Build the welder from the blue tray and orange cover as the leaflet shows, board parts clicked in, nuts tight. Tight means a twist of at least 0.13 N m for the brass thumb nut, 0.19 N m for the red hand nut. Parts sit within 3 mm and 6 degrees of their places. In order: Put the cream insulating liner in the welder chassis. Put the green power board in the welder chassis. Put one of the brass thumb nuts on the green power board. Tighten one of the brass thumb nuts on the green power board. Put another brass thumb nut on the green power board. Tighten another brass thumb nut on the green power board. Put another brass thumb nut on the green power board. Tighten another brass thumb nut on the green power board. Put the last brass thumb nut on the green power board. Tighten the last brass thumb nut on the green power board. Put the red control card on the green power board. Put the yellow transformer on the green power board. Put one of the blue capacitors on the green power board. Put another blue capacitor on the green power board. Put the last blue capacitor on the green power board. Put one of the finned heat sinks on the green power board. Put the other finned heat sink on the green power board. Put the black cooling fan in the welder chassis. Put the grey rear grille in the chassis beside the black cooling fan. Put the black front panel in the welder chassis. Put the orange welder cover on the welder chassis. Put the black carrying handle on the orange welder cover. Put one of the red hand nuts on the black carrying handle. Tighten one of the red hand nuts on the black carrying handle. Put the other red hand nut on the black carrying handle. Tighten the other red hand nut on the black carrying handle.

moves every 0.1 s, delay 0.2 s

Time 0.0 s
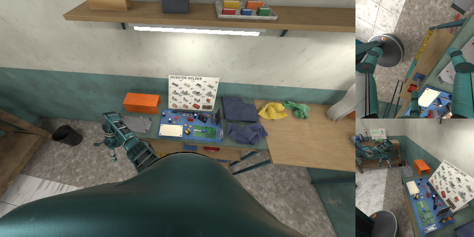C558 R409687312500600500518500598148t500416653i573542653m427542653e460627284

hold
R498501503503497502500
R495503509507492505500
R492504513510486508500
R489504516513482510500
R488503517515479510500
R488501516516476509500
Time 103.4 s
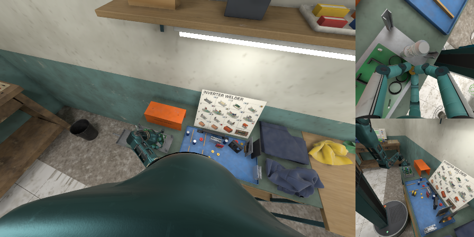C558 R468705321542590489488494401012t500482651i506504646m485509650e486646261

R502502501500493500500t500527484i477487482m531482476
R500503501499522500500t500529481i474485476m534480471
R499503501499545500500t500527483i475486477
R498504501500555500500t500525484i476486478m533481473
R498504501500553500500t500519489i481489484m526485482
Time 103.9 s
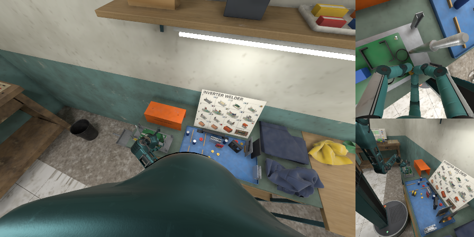C558 R468705321543590505522495403008t500485650i505503646m486508650e493648254

R498503501500532500500t500506497i493496495m510494495
R499503500500506500500t500500501i499500500m501500500
R500504499500478500500
R501504499500455500500t500502499
R502503499500445500500
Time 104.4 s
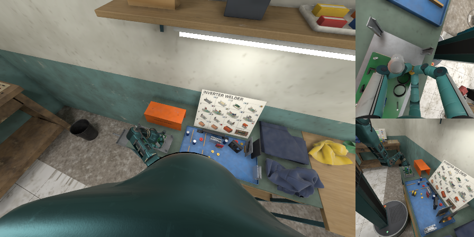C558 R467705320537590477456495410009t500484650i505503647m485508650e481643268

R502503499500447501500t500501500i504502504
R502503500500468501500t500512495i492495496m516491492
R501503501500494500500t500523487i480488484m528484479
R500504501500523500500t500527483i476486478m533481474
R499504501499545500500t500523486i478487481m530483477
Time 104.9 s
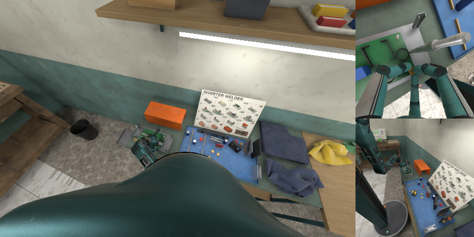C558 R468705321542590511535495407010t500483651i505503647m485509651e495649251

R498504501499555500500t500520488i480488483m528484480
R498505501500553500500t500511495i485491488m521488487
R498505501500532500500t500502499i495497496m508496496
Rt500497501i501500500m499500500
hold
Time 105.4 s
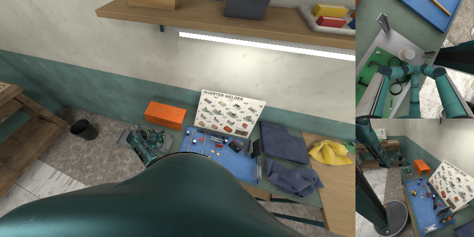C558 R468704321540590483472495404004t500490647i504502647m486508650e482644267

hold
hold
R500505500499476501500m502499500
R501505499499452501500t500498502m502499499
R502504498500444501500t500497503
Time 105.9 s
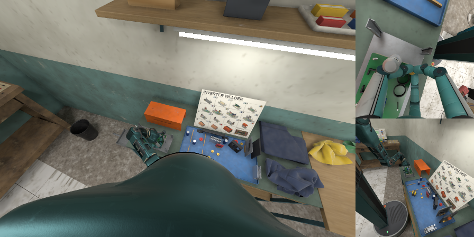C558 R467704321537590477455496411007t500488647i504503647m484509651e481643269

R502504498500447501500t500493504i502501502m504497498
R502505499500468500500t500506498i488493492m520489489
R501505500499494500500t500517490i475486479m532482476
R500505501498523500500t500521487i473485475m534481472
R499506501498545500500t500519488i475486477m531482475
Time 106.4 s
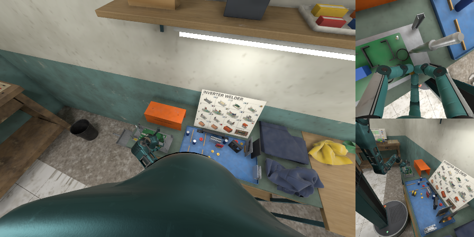C558 R468704322542590512535496407006t500488648i504502647m485509650e496649251

R499506501499555500500t500518489i477487479m529483477
R499506501499553500500t500517490i478487480m528484479
R499505501499532500500t500511495i485491488m522487486
R500505500499506500500t500500501i501500499m508495497
R501506499500477501500t500492504i512507504m498501502
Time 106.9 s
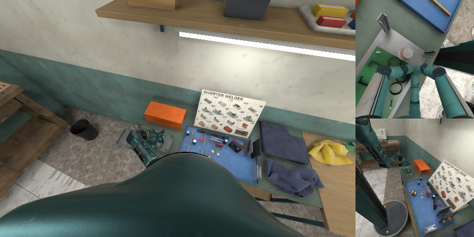C558 R468704321540590484472495404004t500489647i504502647m486508650e482644267

R501506499500455501500t500491505i515509505m497502502
R502506499499445501500t500489506i513507505m497502502
R503506500499447500500i502501502m499501501
R502506500500468500500t500502500i483490492m516491492
R501506500499494501500t500514492i468482478m531482478
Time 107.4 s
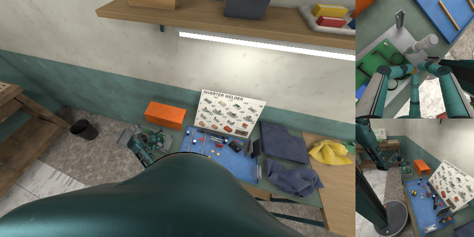C558 R468704321544590500509495401017t500488648i516509652m483510652e490648257

R499504501499523501500t500524485i470482476m532482476
R499503502499545500500t500525485i478488482m533481474
R497504502500555500500t500524486i481489484m532481475
R496503503501553500500t500523487i483490486m531482477
R495503505502532500500t500516491i492495494m522487485
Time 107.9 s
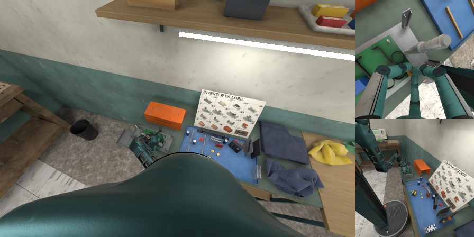C558 R469705321543590500513494401008t500483651i502501645m485509652e489648258

R493502508501506500500t500501500i508505506m505497498
R495502507501477501500t500493503i519511510m494503503
R496503506501454502500t500492504i520511511m493504503
R496502505501445501500t500493502i517510508m493504502
R498501504502447501500t500499500i503502502m496502502
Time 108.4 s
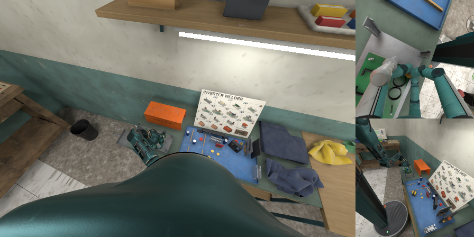C558 R469705319540589480468494405004t500485651i502501644m488507650e484645266

R499501503501467501500t500510496i489494495m507496497
R500502502501494501500t500520491i477486486m520489489
R499503502500523500500t500528483i468481474m532481475
R499502502499545500500i476486480m532481474
R498502503500555500500t500524486i486492490m528484479
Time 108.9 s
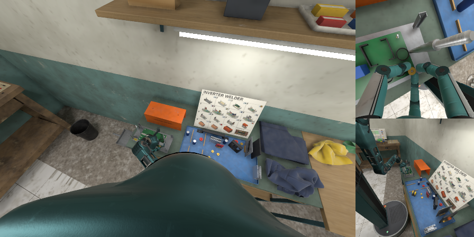C558 R468705321542590510534495406011t500482652i507504648m487508651e496649251

R495502504501553500500t500517491i492496495m520488487
R492501507502532500500t500501500i501501502m505497498
R493501507501506500500t500494502i505503503m497502501
R495502507501477501500i505503503
R496502506501454502500
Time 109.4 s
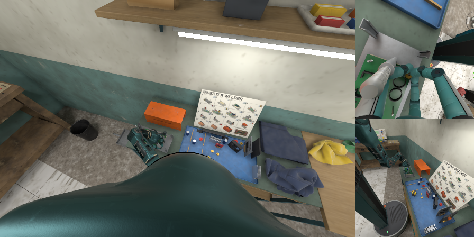C558 R469705319537589475455494411002t500487650i498499642m489506650e481644269

R499502504501445501500
R501502503501448501500t500504499i507504506m502499500
R500502502501468501500t500505498i505503505m504498499
R500502502501493501500
R499503502500522500500i501500501
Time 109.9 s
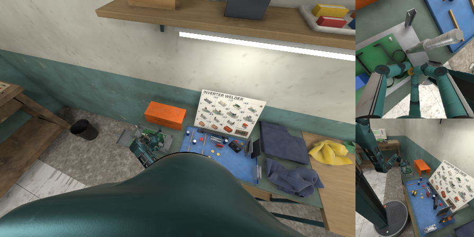C558 R469705321543590507527494404010t500480652i504502645m486508650e494649253

R498502502500545500500t500505498m505497498
R497502503500555500500t500506498i498499499m506497498
R498501503500553500500t500505498m504498498
R499501503500533499500t500502500i499500500m501499500
R500501503500506499500t500499500i501500500m499500500
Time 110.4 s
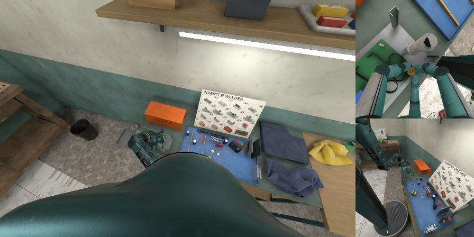C558 R468705320541590487482494402012t500481652i508504649m487507650e486646263

R501501501501477500500
R502502501501455501500
R503502500501445500500t500501500
R503501500501448500500t500504498i499500500m502499500
R503501501501468500500t500517492i484491490m517490490
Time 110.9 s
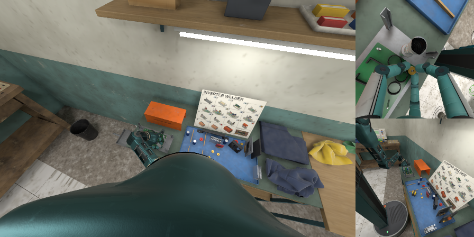C558 R468705320541590486478494403014t500480652i509505649m486508650e487646261

R502501502500494500500t500527484i472484477m530482477
R501502502499523500500t500529481i469482472m535480470
R499503501499545500500t500527482i477487480m534480471
R498503501500555500500t500526484i479488483m532482475
R499503502500553499500t500520489i484491488m524486483
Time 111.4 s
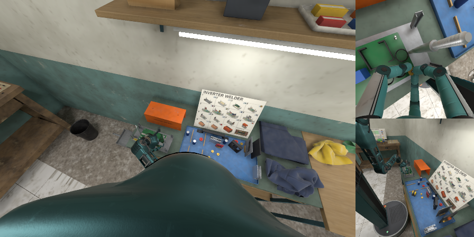C558 R468705321543590504522494403007t500484651i503502646m486508649e493648254

R499503501500532499500t500507497i494497496m509495495
R500503500501510500500t500499500i499500500m501500500
Rt500500499
Rm501499500
R500503500
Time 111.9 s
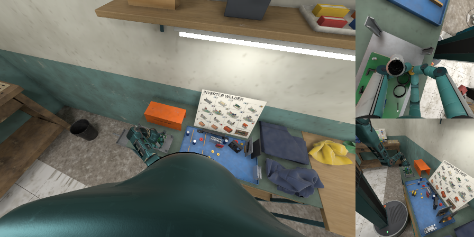C558 R468705320537590475455494411009t500483651i504502646m486508650e481643269

Rt500502500
R500503500500496500500m502499499
R501503499500476500500t500503500
R501503498500455500500t500503499i498499499m503498499
R502503498500446500500
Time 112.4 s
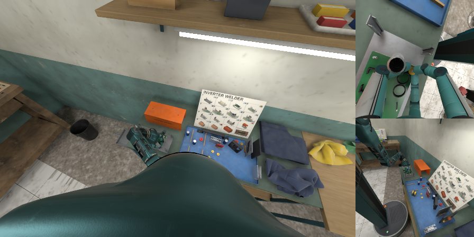C558 R468705320538590479462494408011t500482651i505503646m485509650e481643268

R503503499501448501500t500504499i504502504
R502502500501468501500t500514494i492495496m515491492
R501503501500493500500t500524487i481489486m527484481
R500504501499522500500t500526484i478487481m529483477
R499504501499545501500t500522487i481489485m526485482
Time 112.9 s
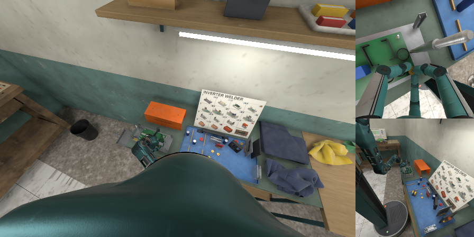C558 R468705321542590511536495407009t500483651i504502647m486508650e496649251

R499504501500555500500t500520489i484491488m523487485
R499504501500553500500t500514492i488493492m517490490
R499504501500533500500t500505498i496498498m506496497
R500504500500507500500t500499500i501500500m500500499
R501504499500477500500m499500500
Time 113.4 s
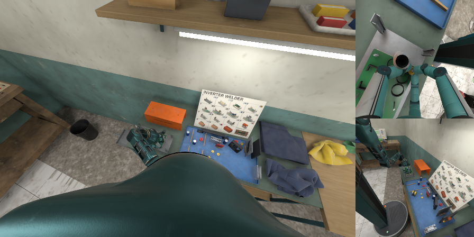C558 R468705320537590477458494409009t500483651i504503647m486508650e483644267

R501504498501455500500
R502503499501445500500
R503503499500447500500t500504499i504502504m502499500
R502503500500468501500t500517492i490494494m518490490
R501503501500494501500t500528483i478487482m531482477
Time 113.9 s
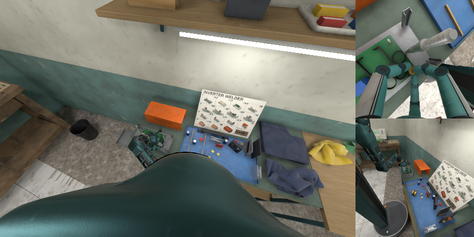C558 R468705321544590503519494402012t500481652i505503646m485509650e490648257

R500504501500523500500t500529481i475485477m532481473
R499504501500545500500t500526484i477487481m529483477
R498504501500555500500t500524486i480488484m527485480
R499504501500553500500t500518490i485491489m521488487
R499503501500532500500t500506497i494497496m508496496
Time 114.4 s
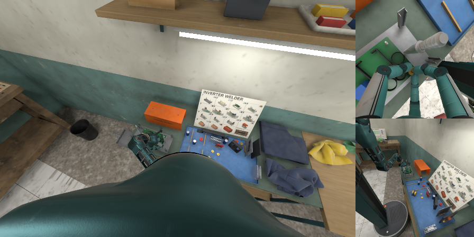C558 R468705321543590496503495400008t500484651i505503646m487508649e489647258

R500503500500506500500t500499500i501500500m500500501
R501504499500477500500m500500499
R501504499500455500500m501500500
R502503499501446500500i499499500
R503503499501448501500t500504499i504503504m502499500
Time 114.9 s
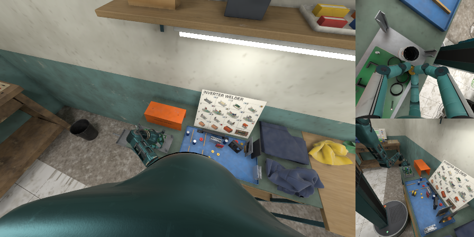C558 R468705320540590482469494405011t500482652i506503646m485508650e483645265

R503503500500468501500t500516492i490494495m517490490
R502503501500494500500t500528483i478487482m530483476
R500504501500522500500t500530480i475485477m534481471
R499504501499545500500t500528482i476486480m532482474
R498504501499555500500i477487480m531482475
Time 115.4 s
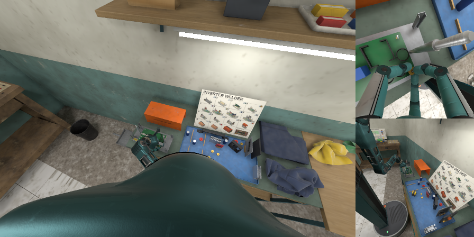C558 R468705321543590508530495405008t500484651i505503645m486508649e495649252

R498504502500553500500t500521488i482490486m524486483
R499503502501532500500t500508496i494496496m509495495
R499503501501506500500t500501500i500500501m501500500
R500504500500477500500t500501500
R501504499500455500500i499499500m501499500
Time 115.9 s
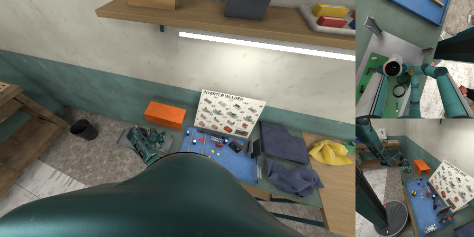C558 R468705320537590476456494410009t500483651i505503645m486508649e481643269

R502504499501445500500t500502499
R503503500501447501500t500504498i505503504
R502503500500468501500t500516492i492495496m516491491
R501504501500494500500t500526485i480489486m528484480
R500504501500523500500t500526484i479488483m529483478
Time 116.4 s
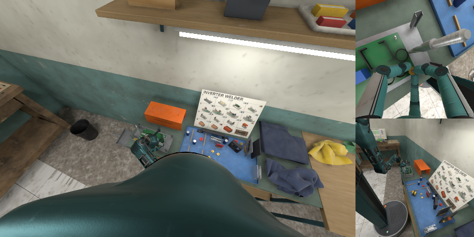C558 R468705321543590508528495404011t500482652i506503646m485509650e494649253

R499504501499545500500t500526484i478488483m530483478
R498504502499555500500t500527483m529483477
R498504502500553500500t500520489i485491489m522487485
R498504502501532500500t500507497i495497497m508495496
R499504501501506500500t500499500i501500500m499500500
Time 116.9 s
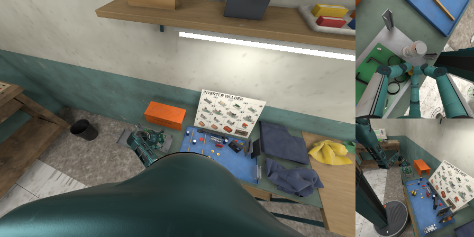C558 R468705321542590486481494402008t500483651i504502645m487508649e485646263

R500504500500477501500
R501504500500455500500
R502504499501446500500
R502503500501447501500t500504499i505503505m502499500
R502503501501468501500t500510495i498499501m509495496
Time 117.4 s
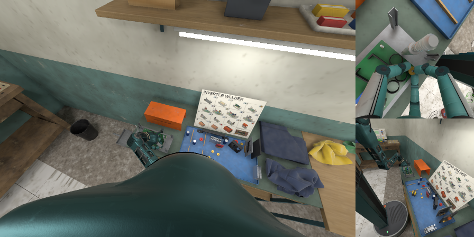C558 R468705321544590494499494400012t500481652i506503645m485509650e486646262

R501503501500494500500t500507497i502501503m505497498
R500504501499522500500t500506498
R499504501499545500500t500506498i501501502m506497498
R499504501499555500500t500507497i500500501m507496497
R500504501500553500500t500506498i499499501m506497498
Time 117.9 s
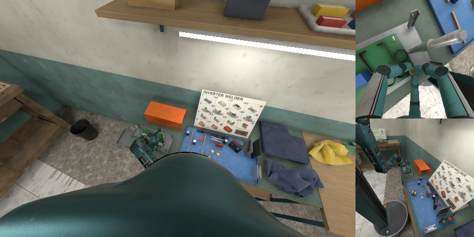C558 R468705321543590501513495401011t500483652i506504646m485508650e493648254

R500504500500533500500t500502499i499500500m502499499
Rt500499500m499500500
R500504499500501500500t500500499
Rt500501500
hold
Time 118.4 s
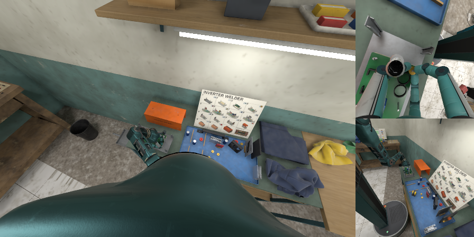C558 R467705320536590476455494411012t500482652i506504645m485509650e481643269

hold
R501504499500476500500m501500500
R502504499500452500500
R504504498500444500500t500502499
R504503499501448501500t500505498i505503505m502499500
R503503500501468501500t500517491i492496497m516491491
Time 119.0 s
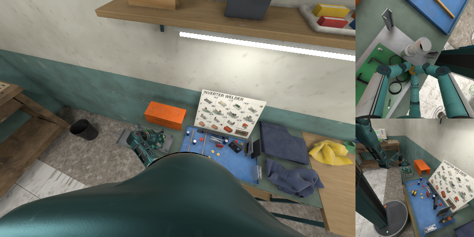C558 R468705321541590485478494403013t500482652i507504645m485509650e487646261

R503504501500494500500t500527484i481489486m529483479
R502504501499523500500t500524485i481489486m527484480
R500504501499545500500t500523487i483490488m526485482
R499504501499555500500m526485481
R499504501500553500500t500518491i486492491m521488487
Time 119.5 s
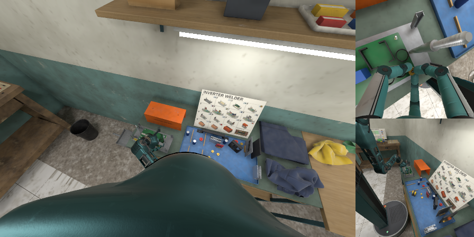C558 R468705321542590508530495405009t500484651i505503645m486508650e493648254

R500504501500532499500t500506497i495497497m507496496
Rt500499500i499500500m500500501
Rm501500500
Rt500501500
hold
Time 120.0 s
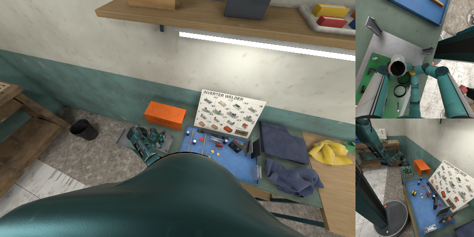C558 R468705321537590476455494411011t500483652i506504645m485509650e481643269

Rt500502499
R501501499
R501489499t500502499
R501473499t500500501i510506507m497502502
R501459500t500498501i511507507m499500502
R501454499501500501500
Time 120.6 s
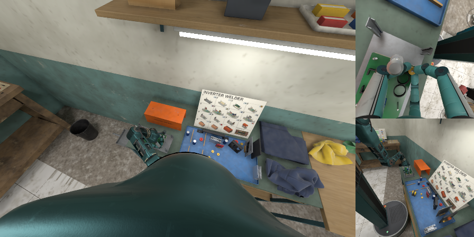C558 R468703320536590476455494411011t500483652i505503645m484509651e482643268

R501465499504504503500
R501481500507507506500
R501491500508509509500
R501495500509510510500
R501495500510510510500
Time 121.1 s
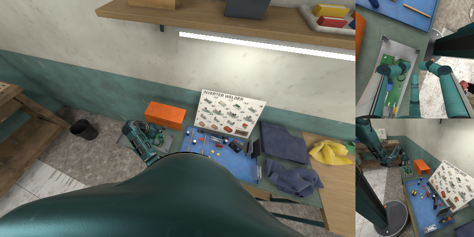C558 R468685320530593480451498413022t500481653i516509652m483510653e483644267

R502495499509510510500
R501496499508510511500
R501497499508511512500
R502497500508511512500
R501497500507510512500
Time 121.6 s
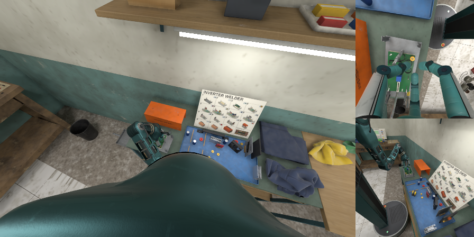C558 R468682320510599492437500423022t500481653i516509652m483510653e489647261

R501497500506510512500
R501498499506510512500
R501499499506511513500
R501503499505510512500
R501521500503506508500
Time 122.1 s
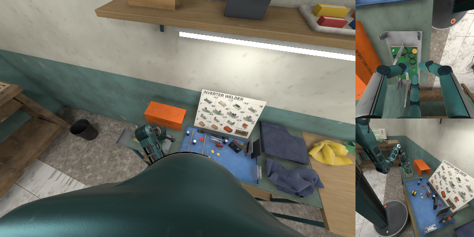C558 R468680321484598507422492438022t500481653i516509652m483510653e496649254

R501539500
R500542500
R499537500
R500528500
R501519500
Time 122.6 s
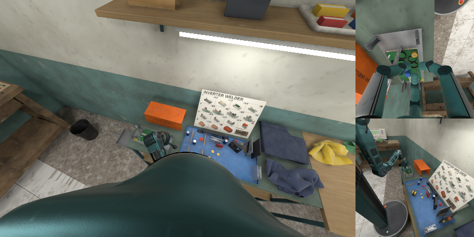C558 R468692321473595514418485445022t500481653i516509652m483510653e501649247

R501510500
hold
hold
hold
hold
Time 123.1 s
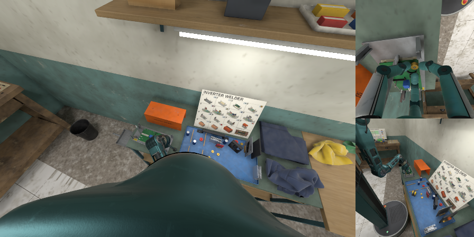C558 R468703321473595514418485445022t500481653i516509652m483510653e501649246

R499506500
R499511501t500503500i498499500m503498500
R500508501t500505500i496498500m505497500
Rt500505500
Rt500500499i496498500m505497500
Rt500501500i499500500m502499499
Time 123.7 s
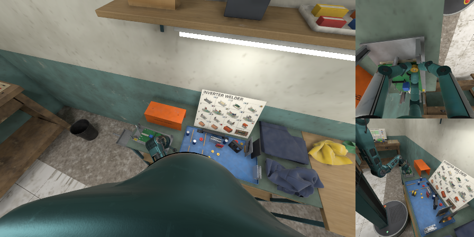C558 R468705321474595516417486445016t500484653i514508652m486508653e501650246

Rt500513493i484491490m518490489
Rt500526486i470483477m531482475
Rt500534477i462478464m539477462
R500502501498501500500i464479466m538478464
R500502500498510500500t500532478
R499504500498519500500m533481470
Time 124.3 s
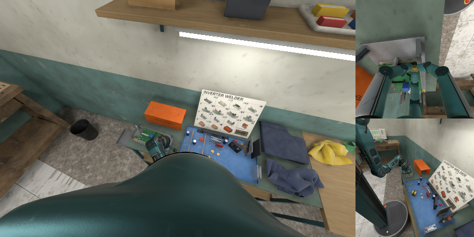C558 R468705321474595516417486445011t500486652i512507651m488507652e501649246

R499503500498523500500
R499503500499522500500
R499504500499514499500
R500503500498505499500
hold
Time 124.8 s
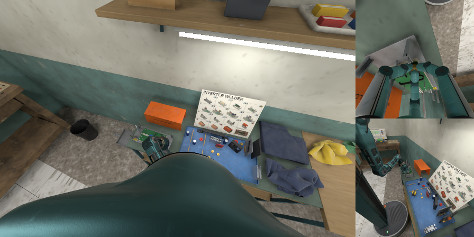C558 R467705321479595523405485474008t500486652i512507651m492504649e499649248

R500504501
hold
R500504501499502499500
R499504500499510499500
R499504500498519500500
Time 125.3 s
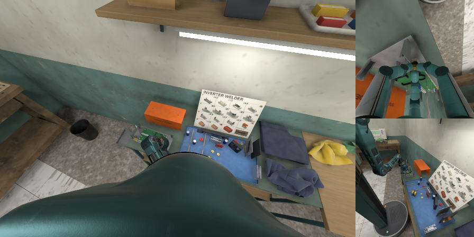C558 R467705321480595524404485478008t500486652i512507651m492504649e499649249

R499504501498523500500
R499504501498523499500
R499504501498514499500i464480467m534480468
R500504501498505499500
hold
